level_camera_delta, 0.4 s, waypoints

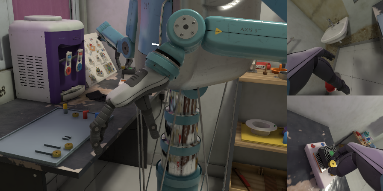R -103 320 1503, 0 100 0, 90 0 43, 19, tips 14 27 125, 24 64 125, 6 60 125. L -27 242 482, 0 100 0, 90 0 43, 96, tips 15 12 123, 21 -106 124, 4 -106 125. Base. Camera 1163, 1 31 95, 100 -2 0

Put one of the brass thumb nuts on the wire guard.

R500500503500416500508t500495499i500503500m500504500 L500500500 B500500500
